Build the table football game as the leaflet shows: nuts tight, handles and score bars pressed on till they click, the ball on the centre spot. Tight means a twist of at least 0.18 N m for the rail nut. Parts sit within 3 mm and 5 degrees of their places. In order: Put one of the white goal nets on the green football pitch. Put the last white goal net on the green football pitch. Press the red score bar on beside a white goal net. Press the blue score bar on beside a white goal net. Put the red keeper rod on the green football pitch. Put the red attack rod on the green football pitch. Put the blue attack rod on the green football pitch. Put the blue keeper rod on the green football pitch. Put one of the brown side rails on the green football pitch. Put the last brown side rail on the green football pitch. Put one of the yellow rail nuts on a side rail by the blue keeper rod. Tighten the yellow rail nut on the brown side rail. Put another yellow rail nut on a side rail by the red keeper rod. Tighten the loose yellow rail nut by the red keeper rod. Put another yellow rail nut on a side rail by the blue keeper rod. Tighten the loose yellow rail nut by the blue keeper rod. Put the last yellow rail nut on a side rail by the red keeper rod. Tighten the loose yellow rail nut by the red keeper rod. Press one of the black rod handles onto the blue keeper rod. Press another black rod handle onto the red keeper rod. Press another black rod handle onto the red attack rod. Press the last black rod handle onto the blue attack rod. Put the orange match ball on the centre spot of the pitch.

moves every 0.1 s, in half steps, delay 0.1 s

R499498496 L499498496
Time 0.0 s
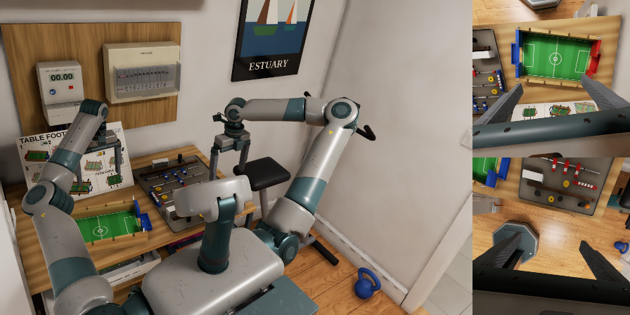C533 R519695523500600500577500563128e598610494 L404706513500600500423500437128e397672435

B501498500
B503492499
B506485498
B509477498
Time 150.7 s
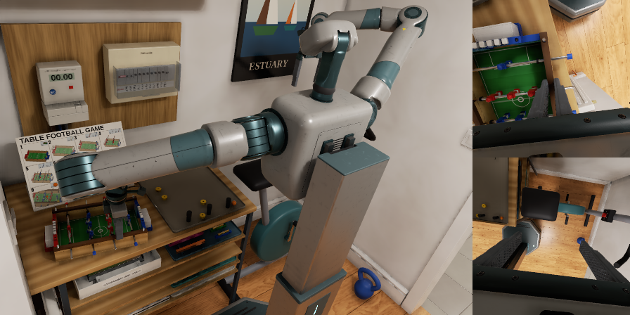C533 R599636632500600500582500557128e675551597 L427752488500600500542500409013e428633420

hold
hold
hold
L502502500500500498514
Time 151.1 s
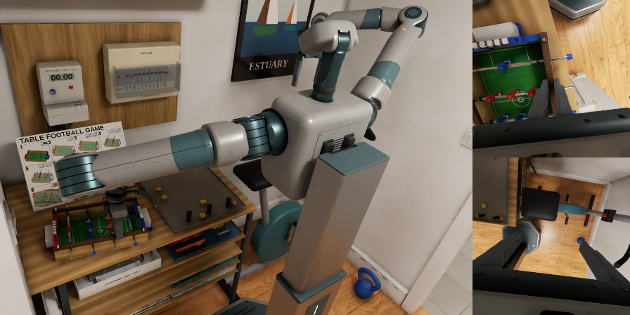C533 R599636632500600500582500557128e675551597 L427752488500600501542501409013e428633420

L502502500500500498512
hold
hold
hold
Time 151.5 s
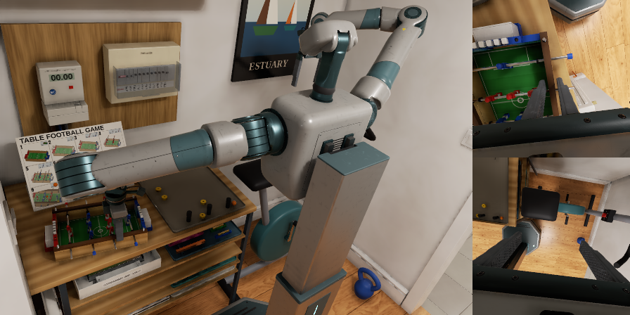C533 R599636632500600500582500557128e675552597 L427752488501600500541500409025e428634420

hold
hold
hold
hold
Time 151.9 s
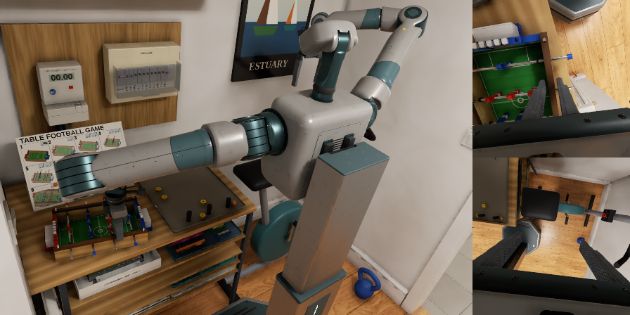C533 R599636632500600500582500557128e675551597 L427752488501600501542500409025e428634420

hold
L504500501
hold
hold
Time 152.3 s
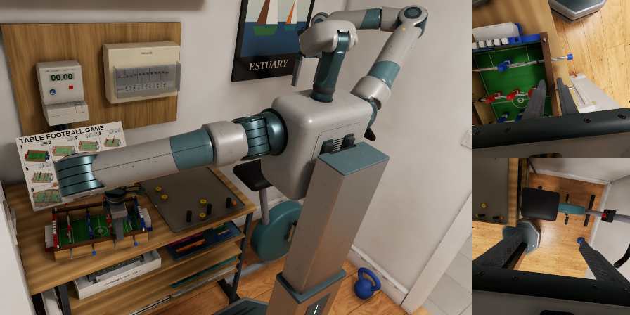C533 R599636632500600500582500557128e675551597 L427752488501600501542500409025e428634420

hold
hold
hold
hold
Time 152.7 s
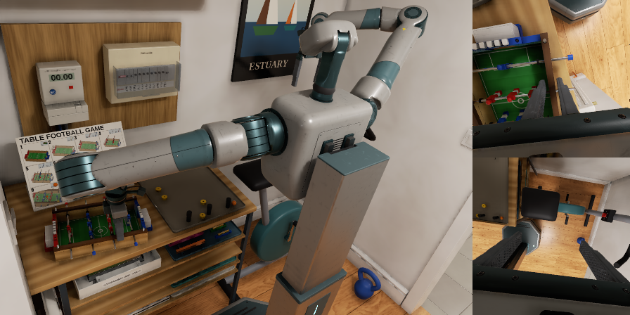C533 R599636632500600500582500557128e675551597 L427753489501600501542500409025e428634420

hold
hold
hold
hold
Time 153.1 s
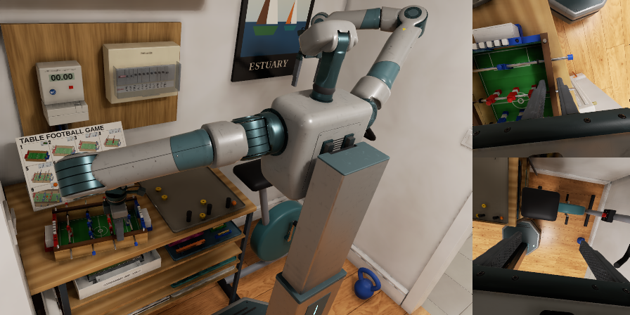C533 R599636632500600500582500557128e675551597 L427753488501600501541500409025e428634420

hold
hold
hold
hold
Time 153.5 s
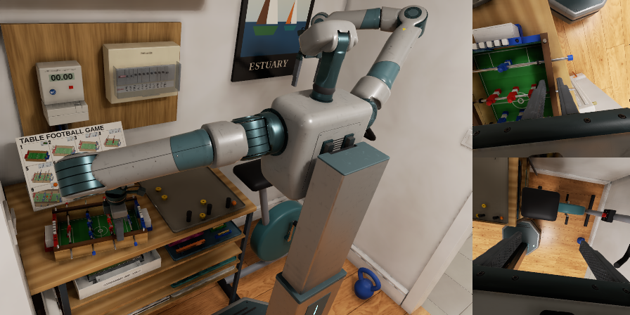C533 R599636632500600500582500557128e675551597 L427753488501600501542500409025e428634420

hold
hold
hold
hold
